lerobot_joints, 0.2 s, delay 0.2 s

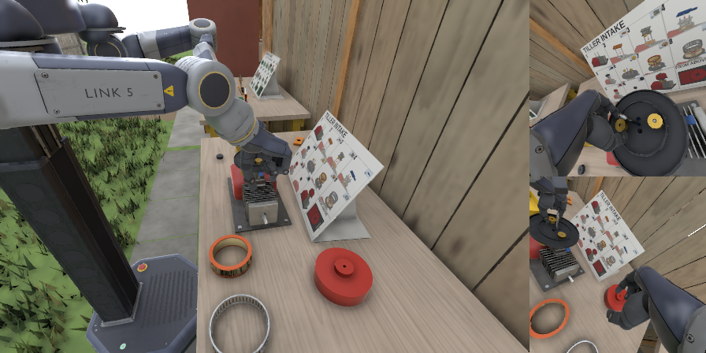R joints 81 101 -94 108 99 -46 2, 465 -292 324, 0 1 -100, 91 42 0, 22, tips 15 21 124, 15 72 126, 6 44 74, -10 40 66, -21 39 59. L joints 13 95 -112 95 57 -79 113, 507 44 222, 0 0 -100, -93 -37 0, 16, tips 14 -25 124, 16 -67 125, 6 -45 63, -10 -42 56, -22 -42 51. Torso joints 631. Base. Camera 380 -688 606, 18 81 -56, 98 -21 1
{"right_j1.pos": 80.8, "right_j2.pos": 101.2, "right_j3.pos": -93.5, "right_j4.pos": 108.3, "right_j5.pos": 98.5, "right_j6.pos": -46.0, "right_j7.pos": 2.2, "right_grip.pos": 23, "right_thumb_x.pos": 14.8, "right_thumb_y.pos": 21.1, "right_thumb_z.pos": 124.2, "right_index_x.pos": 15.1, "right_index_y.pos": 72.0, "right_index_z.pos": 125.5, "right_middle_x.pos": 6.2, "right_middle_y.pos": 43.5, "right_middle_z.pos": 74.3, "right_ring_x.pos": -10.0, "right_ring_y.pos": 40.4, "right_ring_z.pos": 66.0, "right_little_x.pos": -21.5, "right_little_y.pos": 39.0, "right_little_z.pos": 59.5, "left_j1.pos": 12.9, "left_j2.pos": 95.2, "left_j3.pos": -112.1, "left_j4.pos": 95.1, "left_j5.pos": 56.6, "left_j6.pos": -79.1, "left_j7.pos": 113.1, "left_grip.pos": 17, "left_thumb_x.pos": 13.6, "left_thumb_y.pos": -24.9, "left_thumb_z.pos": 124.3, "left_index_x.pos": 15.8, "left_index_y.pos": -66.6, "left_index_z.pos": 125.3, "left_middle_x.pos": 6.3, "left_middle_y.pos": -45.5, "left_middle_z.pos": 62.6, "left_ring_x.pos": -10.5, "left_ring_y.pos": -42.3, "left_ring_z.pos": 55.8, "left_little_x.pos": -22.0, "left_little_y.pos": -41.9, "left_little_z.pos": 50.5, "t1.pos": 630.7, "forward.pos": 0.0, "left.pos": 0.0, "turn_left.pos": 0.0}

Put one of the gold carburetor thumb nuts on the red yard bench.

{"right_j1.pos": 80.7, "right_j2.pos": 101.0, "right_j3.pos": -93.8, "right_j4.pos": 108.1, "right_j5.pos": 98.4, "right_j6.pos": -45.8, "right_j7.pos": 2.0, "right_grip.pos": 23, "right_thumb_x.pos": 14.5, "right_thumb_y.pos": 21.7, "right_thumb_z.pos": 124.6, "right_index_x.pos": 14.8, "right_index_y.pos": 72.2, "right_index_z.pos": 125.5, "right_middle_x.pos": 6.1, "right_middle_y.pos": 43.6, "right_middle_z.pos": 74.4, "right_ring_x.pos": -10.0, "right_ring_y.pos": 40.5, "right_ring_z.pos": 66.2, "right_little_x.pos": -21.1, "right_little_y.pos": 39.0, "right_little_z.pos": 60.1, "left_j1.pos": 27.4, "left_j2.pos": 100.6, "left_j3.pos": -117.7, "left_j4.pos": 100.6, "left_j5.pos": 56.7, "left_j6.pos": -39.5, "left_j7.pos": 68.9, "left_grip.pos": 18, "left_thumb_x.pos": 14.0, "left_thumb_y.pos": -24.4, "left_thumb_z.pos": 124.3, "left_index_x.pos": 15.3, "left_index_y.pos": -68.3, "left_index_z.pos": 125.3, "left_middle_x.pos": 6.3, "left_middle_y.pos": -43.3, "left_middle_z.pos": 71.1, "left_ring_x.pos": -10.4, "left_ring_y.pos": -40.7, "left_ring_z.pos": 61.2, "left_little_x.pos": -21.7, "left_little_y.pos": -40.8, "left_little_z.pos": 54.8, "t1.pos": 632.1, "forward.pos": -0.2, "left.pos": 0.0, "turn_left.pos": 0.0}
